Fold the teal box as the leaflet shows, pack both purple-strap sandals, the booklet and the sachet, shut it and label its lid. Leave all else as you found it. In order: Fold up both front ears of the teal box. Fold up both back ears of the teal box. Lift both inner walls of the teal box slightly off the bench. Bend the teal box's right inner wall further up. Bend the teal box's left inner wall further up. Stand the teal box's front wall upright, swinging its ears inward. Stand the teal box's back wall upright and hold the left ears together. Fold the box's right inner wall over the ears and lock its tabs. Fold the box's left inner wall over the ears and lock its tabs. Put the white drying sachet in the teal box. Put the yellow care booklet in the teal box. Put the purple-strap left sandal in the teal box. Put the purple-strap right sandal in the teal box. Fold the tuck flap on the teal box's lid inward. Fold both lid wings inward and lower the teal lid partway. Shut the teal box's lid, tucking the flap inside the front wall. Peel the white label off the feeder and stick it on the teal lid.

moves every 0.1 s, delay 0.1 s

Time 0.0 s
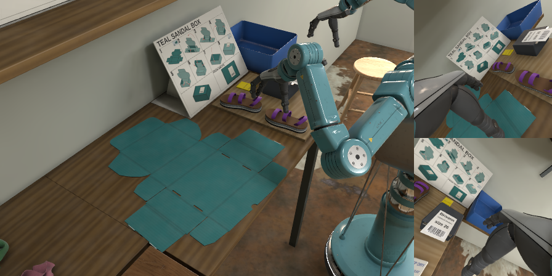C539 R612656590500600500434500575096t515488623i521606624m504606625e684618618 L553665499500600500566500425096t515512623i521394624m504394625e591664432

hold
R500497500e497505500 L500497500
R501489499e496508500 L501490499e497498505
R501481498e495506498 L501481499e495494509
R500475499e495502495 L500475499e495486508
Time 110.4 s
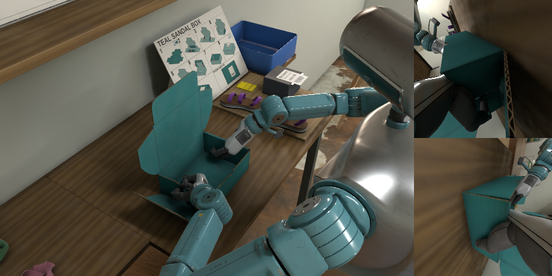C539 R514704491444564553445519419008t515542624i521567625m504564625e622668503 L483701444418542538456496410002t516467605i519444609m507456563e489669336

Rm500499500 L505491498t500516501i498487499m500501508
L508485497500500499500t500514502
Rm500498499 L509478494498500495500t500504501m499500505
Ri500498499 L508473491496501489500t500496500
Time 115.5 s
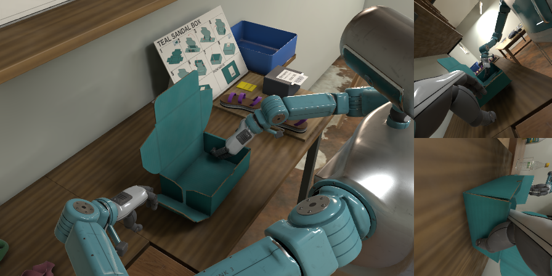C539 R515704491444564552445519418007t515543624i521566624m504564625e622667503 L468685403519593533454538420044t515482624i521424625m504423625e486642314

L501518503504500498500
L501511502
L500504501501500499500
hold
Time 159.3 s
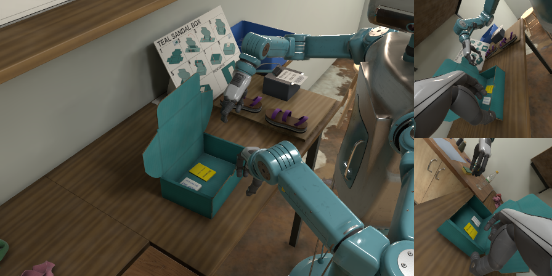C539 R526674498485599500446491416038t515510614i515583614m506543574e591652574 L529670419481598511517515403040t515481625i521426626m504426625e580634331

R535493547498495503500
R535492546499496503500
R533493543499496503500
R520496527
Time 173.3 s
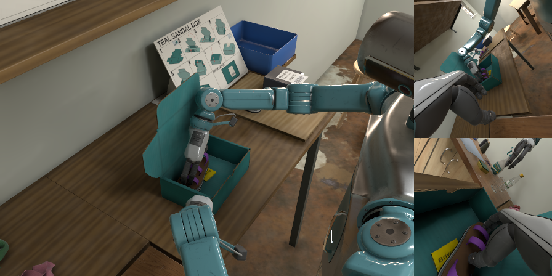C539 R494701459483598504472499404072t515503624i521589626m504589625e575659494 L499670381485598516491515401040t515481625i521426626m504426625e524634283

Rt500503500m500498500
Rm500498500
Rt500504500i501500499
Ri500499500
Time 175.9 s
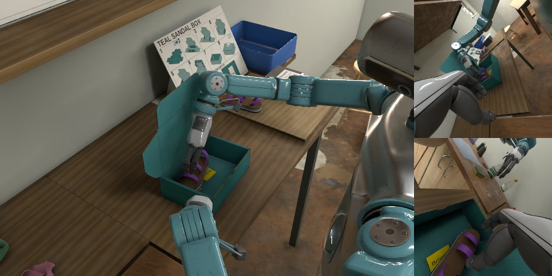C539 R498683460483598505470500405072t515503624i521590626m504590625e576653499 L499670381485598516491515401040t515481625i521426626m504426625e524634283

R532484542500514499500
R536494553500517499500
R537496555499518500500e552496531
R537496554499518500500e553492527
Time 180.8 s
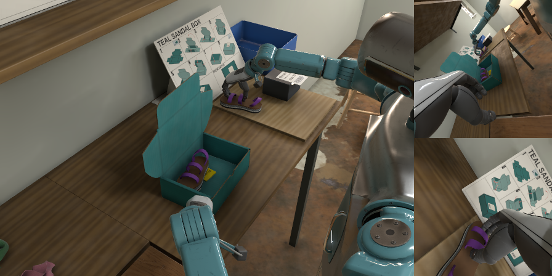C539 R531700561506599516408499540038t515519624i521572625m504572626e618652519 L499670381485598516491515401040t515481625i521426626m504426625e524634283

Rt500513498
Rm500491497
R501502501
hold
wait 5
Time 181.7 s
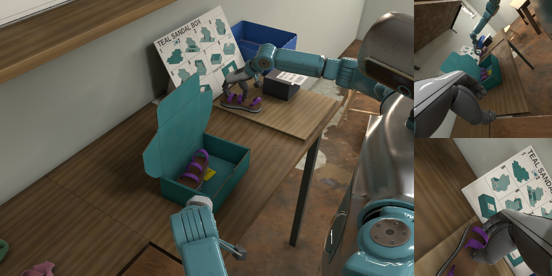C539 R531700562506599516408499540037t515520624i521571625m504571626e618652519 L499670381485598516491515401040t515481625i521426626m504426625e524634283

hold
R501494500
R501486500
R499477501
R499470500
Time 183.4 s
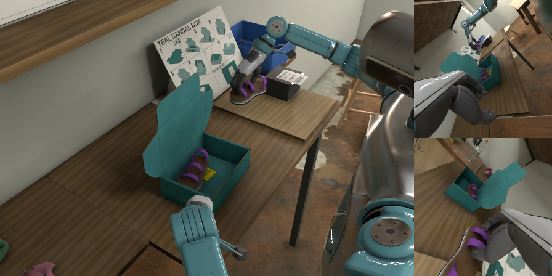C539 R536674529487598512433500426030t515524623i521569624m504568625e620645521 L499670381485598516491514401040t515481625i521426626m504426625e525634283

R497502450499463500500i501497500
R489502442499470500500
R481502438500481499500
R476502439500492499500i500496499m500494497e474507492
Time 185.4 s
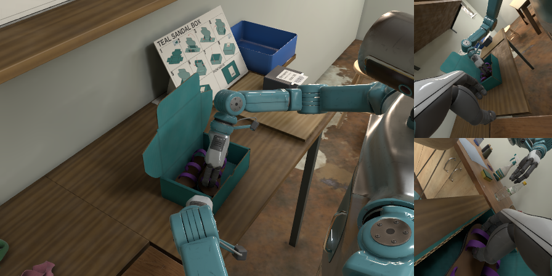C539 R508699451483598505472500404029t514524623i521570625m504566623e584664499 L499670381485598516491515401040t515481625i521426626m504426625e525634283

R500513501
hold
Rt502512498m500496500
hold
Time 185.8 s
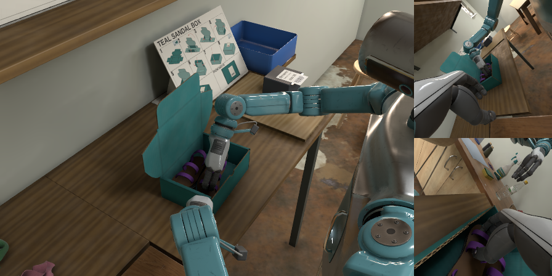C539 R508701451483598504472499404028t516525623i521570625m504566624e585665499 L499670381485598516491514401040t515481625i521426626m504426625e525634283

Rt500509499i500494499m500496499
Rt500502500i500498500m500498500
Rt500499500i500499500m500499500
Rt499498500i500500499m500501500
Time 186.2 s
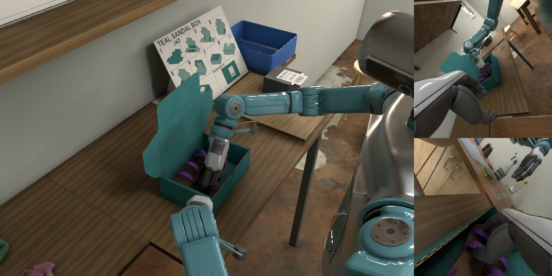C539 R508701451483598504472499404030t516524622i521572626m504567624e585665499 L499670381485598516491514401040t515481625i521426626m504426625e525634283

Rt499498501i500501500m500502500
Rt499497501i500502500m500503500
Rt499493502i500506500m500508501
Rt499483502i500513500m500518501
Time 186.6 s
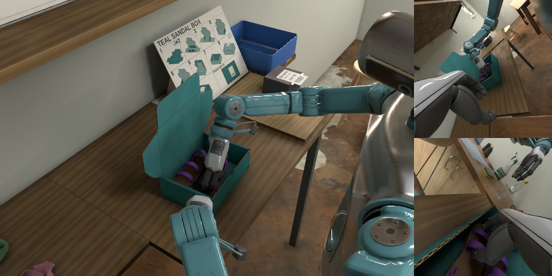C539 R508702451483598504472500404034t516523622i521574625m504569624e585665499 L499670381485598516491514401040t515481625i521426626m504426625e525634283

Rt500476502i500518500m500522501
Rt500475500i500511500m500517500
Rt500477499i500504500m500505500
R501502502501500500500t500478498i500498500m500499500
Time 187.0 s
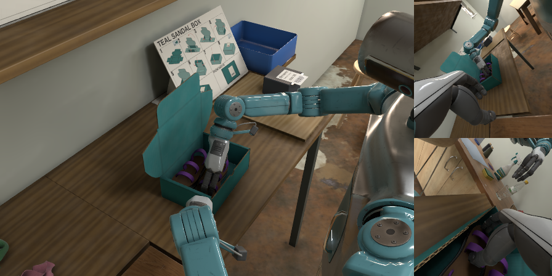C539 R508702450483598504472499404066t515509624i521589625m504590625e585665499 L499670380485598516491515401040t515481625i521426626m504426625e525634282

Rt500480498m500497500
Rt500480498
R500503503
Rt501481498
hold
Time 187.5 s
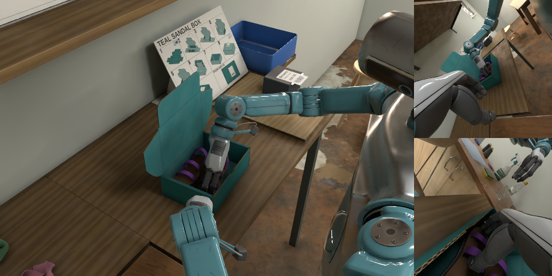C539 R508701450482598504472499404067t515506624i521587625m504588625e585665499 L499670381485598516491515401040t515481625i521426626m504426625e525634283

hold
R501497503t500492500i500495500m500495500 L498501506500502503500t500505500i501495500m500495501
R500488503t500495500 L495501511501505506500t500508500i501492500m500492501
R498476504t500497500i500501500m500499500 L493502516502507509500
R496465504t500508500i500497500m500499500 L492502518502509511500i500496500m500496500
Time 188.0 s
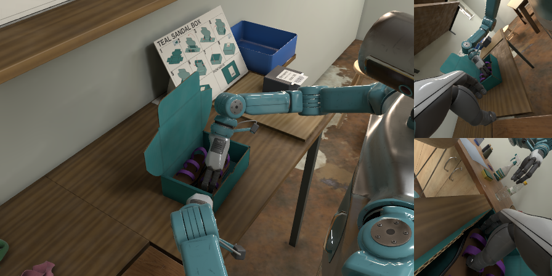C539 R508698451483598504472500404065t516504624i521583625m504584625e584663500 L497670384480596518485515402051t515486625i521420626m504420626e522635285

R493455504501500501500t501527498i500486498m500493499 L492503519502509511500
R491448507502501504500t502541493i500474496m500487498 L492503520502509511500
R492441511505504510500t502538490i500476495m500486497 L492503520502509512500
R495436514507507517500t499486501i500511501m500505501 L492502520502510512500
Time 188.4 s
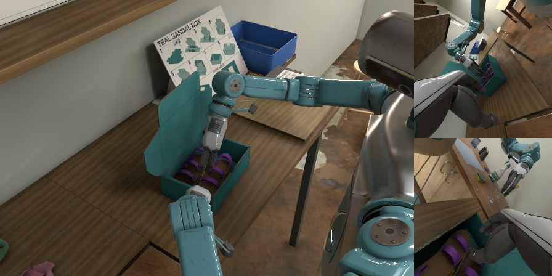C539 R505678454479597507471501404023t517533621i521566623m504575624e580653502 L493671392467591524470514406056t515489625i521418626m504418626e517639291

R497434515509509521500e508472517 L492502520502510512500
R496434515509509523500 L491503520502509512500
R494436516509508523500 L491503519502509511500
R490440517509508522500 L491503519502509511500
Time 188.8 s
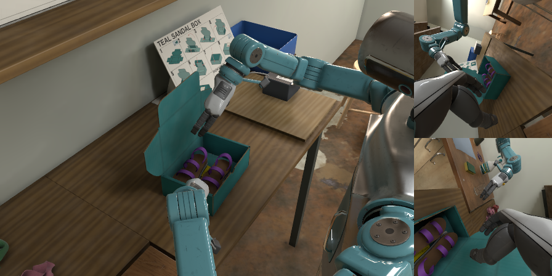C539 R502649461452585523458502409053t515514624i521581625m504582625e583642508 L489672401456584532455510411056t515489625i521418626m504418626e513642298

R481452519509506520500 L491503520502509512500
R472465521508504518500 L492503520502509512500
R465477522507502514500 L491503520502509511500
R465485521506501511500 L491503518502509511500
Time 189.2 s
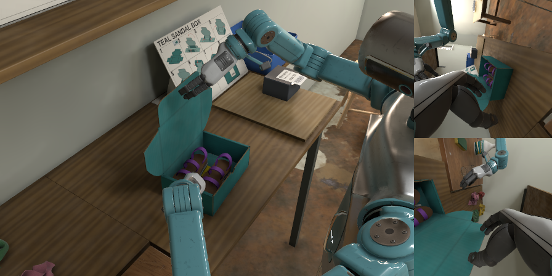C539 R492630470433565537451500413056t515511624i521582625m504582625e581637508 L485673410447575541442503419056t515489625i521418626m504418626e510645304

R477493513504500507500 L495502511502506507500
R492499504502500503500
L500500500
hold
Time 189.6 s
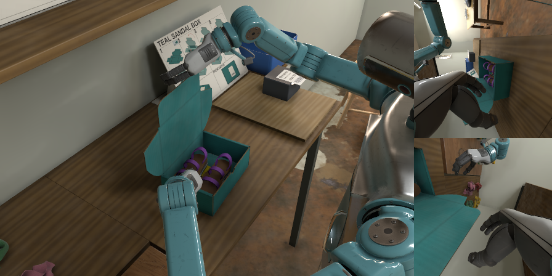C539 R484627474429557540451500413056t515511624i521582625m504582625e579636506 L483673414445569546436500423056t515489625i521418626m504418626e509646306

hold
hold
R500500501
hold
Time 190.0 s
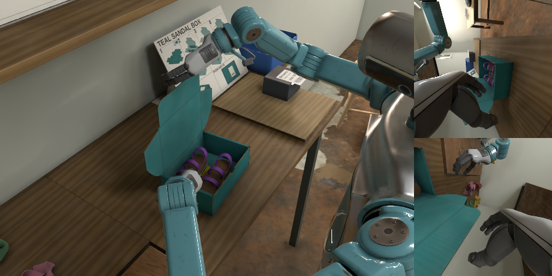C539 R484627474429557540451500413056t515511624i521582625m504582625e579636507 L483673414445569546436500423056t515489625i521418626m504418626e510646306

hold
hold
R491505506
R484509511500499500500
R486515509
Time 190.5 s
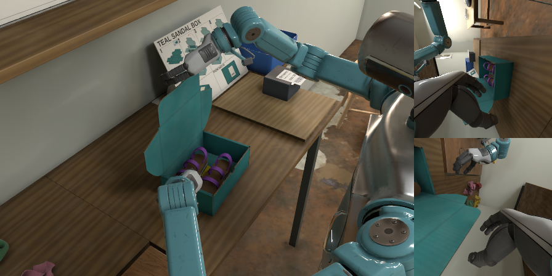C539 R482628476429557540451500413056t515511624i521582625m504582625e579637506 L483673414445569546436500423056t515489625i521418626m504418626e510646306

R494518504 L500500500
R506515497501500502500
R514510492502500504500
R517507491504500508500
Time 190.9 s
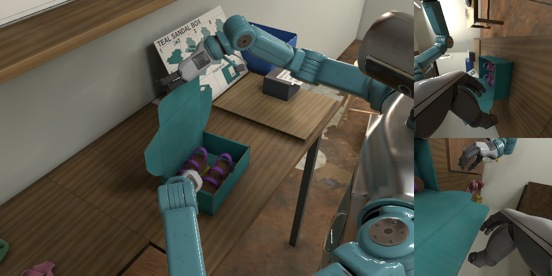C539 R481634477427556540451500413056t515511624i521582625m504582625e581642507 L483673414445569546436500423056t515489625i521418626m504418626e510646306

R518508491506500511500
R518512490508500512500
R518516490508500513500i502500501
R518518490508500513500
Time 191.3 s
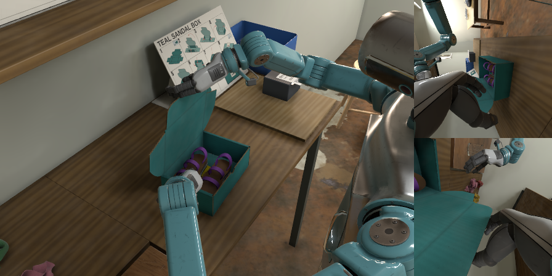C539 R488636473419539544451499413056t515511624i519582625m504582625e590650510 L483673414445569546436500423056t515489625i521418626m504418626e510646306

R515523492508500511500
R508526496509501510500
R502528500510501510500i505498500
R501524500509501511500
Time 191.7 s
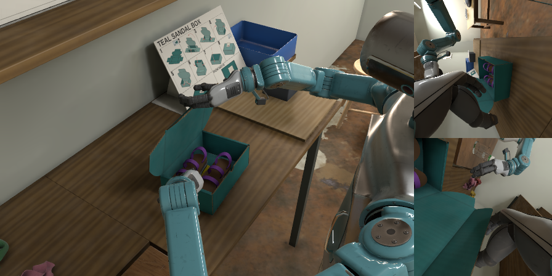C539 R494642469414520547452498412057t515511624i520583626m504582625e598660510 L483673414445569546436500423056t515489625i521418626m504418626e510646306

R505523498507501509500
R506522497
R505521497
R503519499502500500500
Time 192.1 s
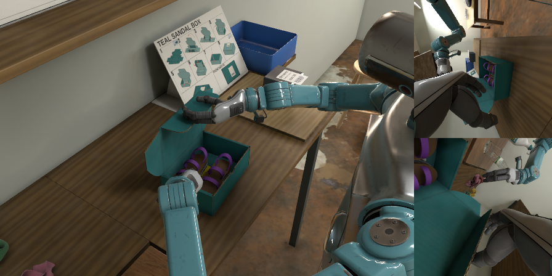C539 R496650468413508548452499412056t515511624i522582625m504582625e604669507 L483673414445569546436500423056t515489625i521418626m504418626e510646306

R500518500
R496518503
R493517505
R494513504
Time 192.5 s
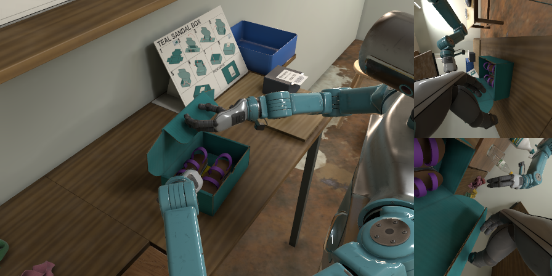C539 R496655468412506548452499412056t515511624i521581625m504582625e606671506 L483673414445569546436500423056t515489625i521418626m504418626e510646306

hold
Ri501501500
hold
R500503501
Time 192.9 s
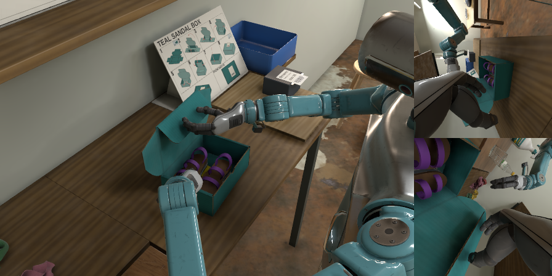C539 R496657468412507548452500412056t515511624i521581625m504582625e606672506 L483673414445569546436500423056t515489625i521418626m504418626e510646306

R505501499499501498500 L499499503
R512499498498501496500 L499497506
R522499502496500492500 L499495509
R531501509494500488500 L499494510
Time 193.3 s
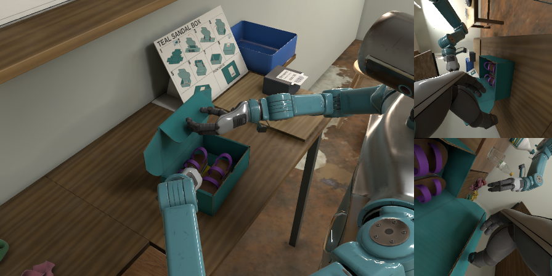C539 R501657468413513548452499412056t515511624i522583625m504582625e608670508 L483672416445569546436500423056t515489625i521418626m504418626e509646308

R534503518493499485500 L499494511
R531504526493498484500 L499494511500499500500
R524507535493496483500i499500500 L499494511
R518508541492494482500 L499494511
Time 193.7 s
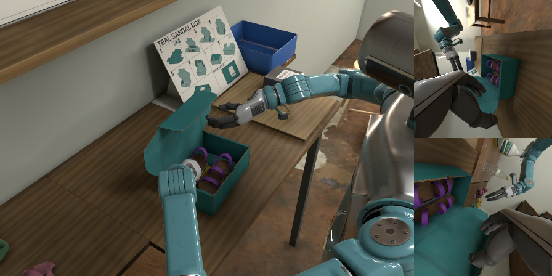C539 R514660478417537542455501411056t515511624i522583625m504583625e622654518 L483669421444570545437500422056t515489625i521418626m504418626e507645313

R515508544492494482500i499500500 L499494511
R514507545492494483500 L499494511
R513508545492494483500 L499494511
R513508541492494483500 L499494510
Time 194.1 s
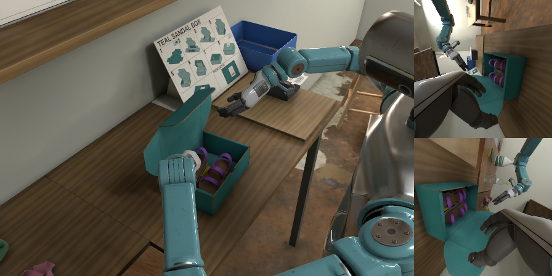C539 R521664496427561530464501407056t515511624i521583625m504583625e632640522 L482667426444570545437500422056t515489625i521418626m504418626e505644318

R509505526494495489500 L499496507
hold
hold
hold
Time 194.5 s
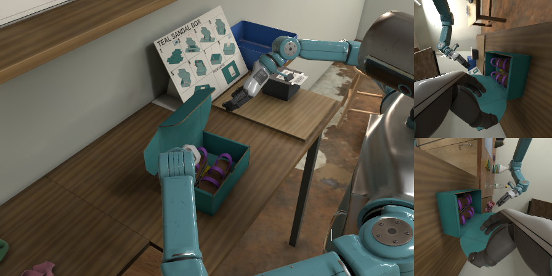C539 R523666502432569523468500405056t515511624i521583625m504583625e632640522 L482666427444570545437500422056t515489625i521418626m504418626e504644320

hold
hold
R482503508502496505500 L484503511504505505500
R464506514503491510500 L468506522507509508500
R461507514502488508500 L466506525505511506500e496506527
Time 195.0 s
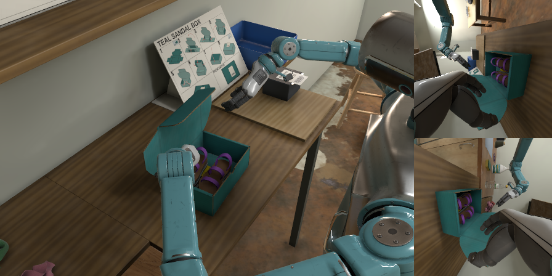C539 R518666504427565521472500404056t515511624i521583625m504583625e626644521 L478666430444565551433500425056t515489625i521418626m504418626e504646324

R470503509501488503500 L476502521502511503500
R481498502501490501500 L488499514501510501500
R489499497500493500500 L496499511500508500500
R493500494 L502500510500503500500
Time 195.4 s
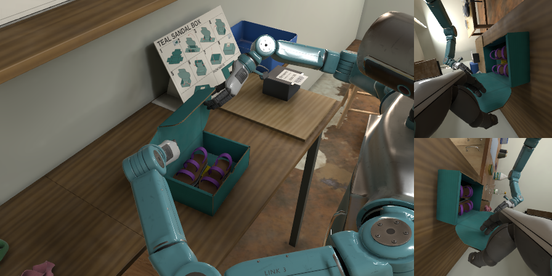C539 R507667507422561510488500401056t515511624i521583625m504583625e613648519 L469667439450562561423500436056t515489625i521418626m504418626e503647334

R494500491500502500500 L505499510500498501500
R497500489501510500500 L508500508500491501500
R500501489501516500500 L509500506500484500500
R503500489500520500500 L511500504500480500500t500497500
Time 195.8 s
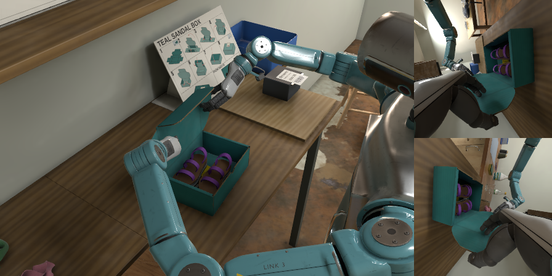C539 R505667503423562516480501402059t515509624i521583625m504582625e615647520 L471667442445562557428500431059t515492625i521418626m504418626e502646334

R504501489499523500500 L513501503500478500500t500495500i500502500m500502500
R504501487499524500500t500506500i500498500m500499500 L514501503500476500500t501488499i500506499m500503499
R503500486500524500500t501510500i500495500m500498500 L514500504501475500500t501480499i500511499m500506499
R503500486500521501500t502515500i500492500m500496500 L513499506501478500500t502478498i499511499m500505499
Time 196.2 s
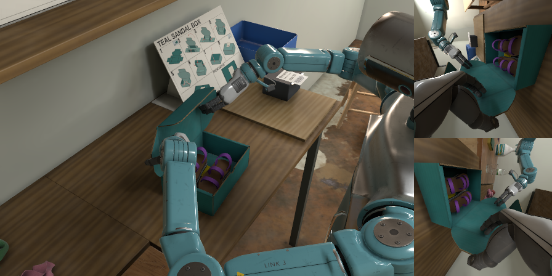C539 R507668500433562540449501414060t514507624i521582625m504582625e618645520 L475667442430562536454499411056t514492624i521422625m504420625e502646335

R502499487499516501500t501505500i500501500m500501500 L513499506501483500500t501498500i500494500m500497500
R501500491499509501500i500504500 L509500504501491500500m500495501
R500500496 Lt500510501
R500500499500501500500t501501500 L501499500500499500500t500506500
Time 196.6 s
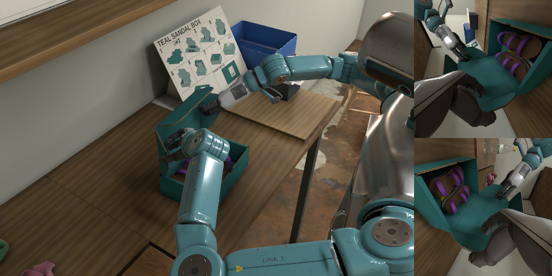C539 R508667497441561552434500425056t515511624i521581625m504582625e615648520 L479667443424561522472500404053t515487624i521420625m504419625e503649340

hold
Rt501502501
L500500500
R500500498t500502500i500497500m500498500 L501500500i500503501m500503500
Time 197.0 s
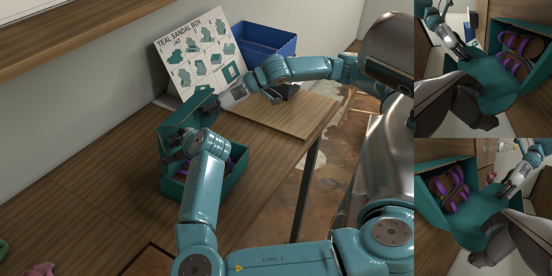C539 R508667497441561553433500426058t515510624i521582625m504582625e615648520 L479667443424561522473500404059t515492624i521418625m504418625e503649340

R502500494500498500500t500500499i500495500m500495500 L505500502500502500500t500498501i500505501m500505500
R503500489500496500500t500499500i500495500 L510500504500504500500t500498500i500505500m500505500
R502499487500494500500i500495500m500495500 L512499505500506500500t500498500i500505500m500505500
R500498487500492500500i500495500m500495500 L511498506500508500500t500499500i500506500m500505500
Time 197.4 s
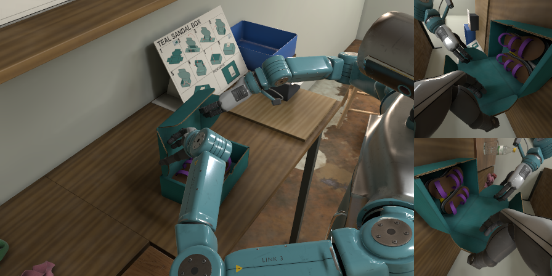C539 R509667493439561550436500423056t515507624i521577625m504578625e615648520 L482667444425561525469500405055t515493624i521423625m504423625e503649340

R499498488501492501500t500501500i500495500 L509498507500509501500i500505500m500505500
R498498490501493501500t500501500i500495500m500496500e499495501 L508498507500507501500i500506500m500505500
R497498491501495501500i500495500m500496500 L507498507501504501500t500499500i500506500m500505500
R497498493i500495500m500496500 L505499507i500506500m500505500
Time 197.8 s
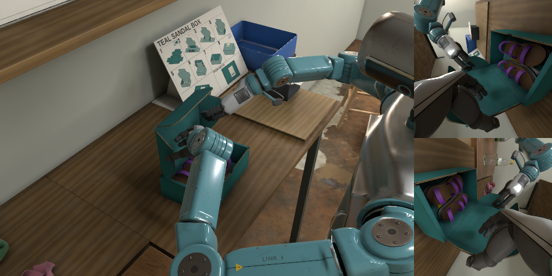C539 R508666489433560544445500417053t515505624i521571625m504573625e615647520 L485666447427560533459500409050t515494624i521429626m504429625e503648340

R497498495i500495500m500496500 L503499505i500506500m500505500
R498498497500500501500i500495500m500496500 L502499503500500501500i500506500m500505500
R499499498i500495500m500496500 L501499502i500506500m500505500
R500499498501500501500i500495500m500496500 L502499501500500501500i500506500m500505500
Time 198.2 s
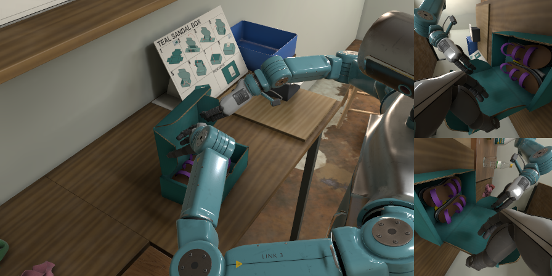C539 R507666487432559543446500416047t516504624i521565625m504568625e614647519 L487666449427559534458500409044t515495624i521437626m504435626e503648342

R500499500i500495500m500496500 L501499500i500506500m500505500
R501499501i500495500m500496500 L500499499500500501500i500506500m500506500
R502500502500500501500i500495500m500496500 L499499498501500501500i500506500m500506500
Ri500495500m500496500 L499500497501500501500i500507499m500506499
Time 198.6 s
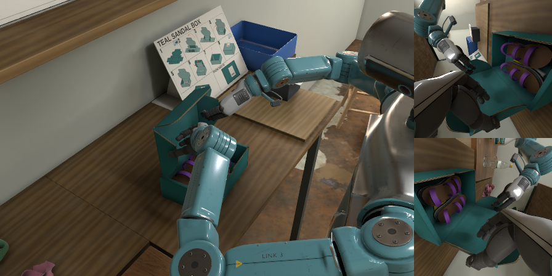C539 R507666487432558544446500416042t516505624i521559626m504563625e614647520 L487665449426558534458500409037t516495624i521444626m504441626e503648341

R501500501501501501500i500494500m500496500 L500500498500500501500m500506499
Ri500494500m500496500 L500500499500500501500m500505500
R501500500501500501500i500495500m500496500 Lt500490500i500502499m500500499
Rm500495500 L500500500500500501500t500483500i499506498m500501499
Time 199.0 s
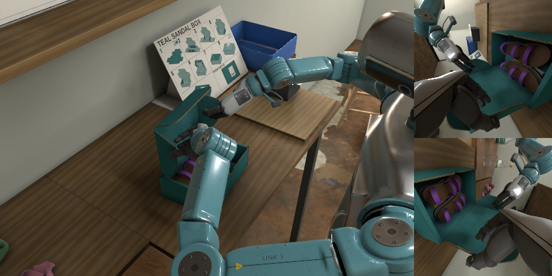C539 R507666487431557545445500416036t516505624i521553626m504558625e615647520 L486665449426557535458500409031t516494624i521449625m504448625e503649341

Rm500495500 Lt501477498i499510496m500502498
Rm500495500 L500500500501500501500t500479497i499509496m500504498
R500500500501500501500t500505500i500498499m500501500 L500500500501500501500t500480496i499510496m500509498
Rt500510500i499495498m500500499 Lt500485497i499507498m500508499
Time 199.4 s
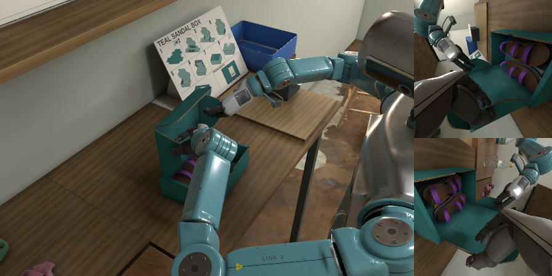C539 R508666487431556545446500416032t516505624i521551626m504553625e615648520 L486665448425556535458500409005t517475623i520459621m504450623e503649340

R500500500t500517499i499491496m500498498 Li499507497m500507499
Rt500522498i499488495m500495497 Lt500486497m501505500
Rt500519498 Lt501484496m501503500
Rt501518497i499493497m500492499 Lt501483496
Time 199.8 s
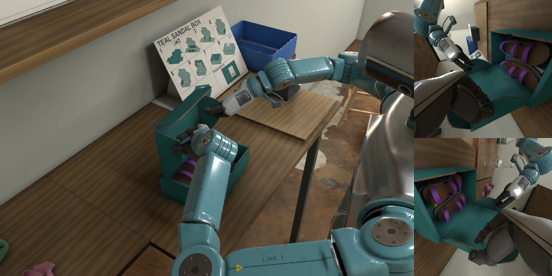C539 R508666487430555545446500416010t516520624i521540621m504550623e616648520 L486665448425556535458500409000t516473624i521460622m505459623e503649340

Rt500515497m500491500 Lm500501499
hold
Rt500513497i500494497m501495499 Li498508496
Rt500514497
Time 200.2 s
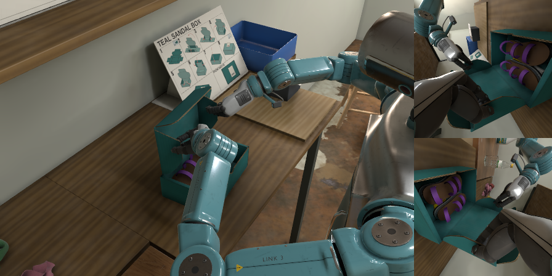C539 R508666487430555545446500416000t516526623i519540621m504542623e616648520 L486665448425556535458500409000t516472624i521459622m505458623e503649340

Ri500493496
Rt500515496
hold
hold
